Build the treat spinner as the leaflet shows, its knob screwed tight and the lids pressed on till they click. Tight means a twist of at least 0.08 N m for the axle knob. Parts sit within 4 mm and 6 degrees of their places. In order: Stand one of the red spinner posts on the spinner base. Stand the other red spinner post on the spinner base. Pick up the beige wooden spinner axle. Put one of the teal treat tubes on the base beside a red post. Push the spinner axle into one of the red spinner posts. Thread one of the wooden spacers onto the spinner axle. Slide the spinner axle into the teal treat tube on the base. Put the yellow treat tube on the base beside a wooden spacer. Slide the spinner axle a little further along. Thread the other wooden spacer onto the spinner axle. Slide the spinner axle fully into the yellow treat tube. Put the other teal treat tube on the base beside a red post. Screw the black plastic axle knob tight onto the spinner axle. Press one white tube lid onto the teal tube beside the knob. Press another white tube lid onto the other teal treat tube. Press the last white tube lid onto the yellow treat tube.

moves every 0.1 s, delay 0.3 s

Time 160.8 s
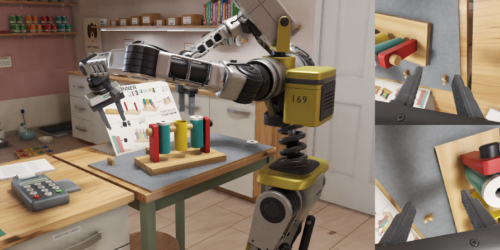C513 R503585670500600500547500412070e563493677 L442577593524591535414536464046e473520517

R550515530e553523535
R551515528500501499500e556528531
R551517526e559533526
R552519524500502499500e562538520
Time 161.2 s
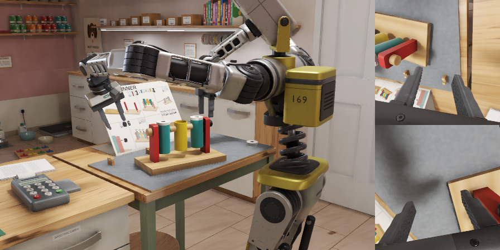C513 R524591685499600500546500411070e581496691 L442577593524591535414536464046e473520517

R553520520e564545513
R553522516e567551504
R554524510500501500500e565558494
R551525504e561554486
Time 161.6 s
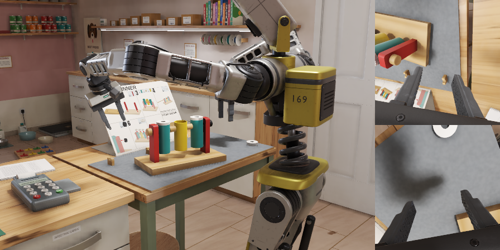C513 R545598696500600499544500410070e607510703 L442577593524591535414536464046e473520517

R541521498e544538483
R527516494501501499500
R513509495
hold
